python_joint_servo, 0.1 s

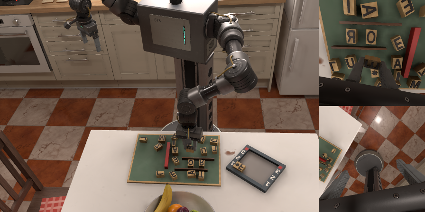R joints 156 42 -125 129 -72 44 -171, 371 -301 1191, 0 0 -100, -34 -94 0, 110. L joints 94 32 -121 105 -61 -4 -8, 488 254 827, 0 0 -100, 19 -98 0, 35. Torso joints 734. Camera 1389 721 1999, -62 -42 -66, -48 87 -10
right.servo_j([2.729, 0.733, -2.181, 2.257, -1.256, 0.776, -2.976])
right.gripper.move(0.110)
left.servo_j([1.644, 0.565, -2.116, 1.840, -1.066, -0.072, -0.144])
left.gripper.move(0.035)
torso.move(0.734)

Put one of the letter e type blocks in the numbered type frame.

right.servo_j([2.720, 0.736, -2.180, 2.269, -1.249, 0.763, -2.964])
left.servo_j([1.643, 0.683, -2.116, 1.844, -1.074, -0.078, -0.059])
left.gripper.move(0.029)
torso.move(0.738)
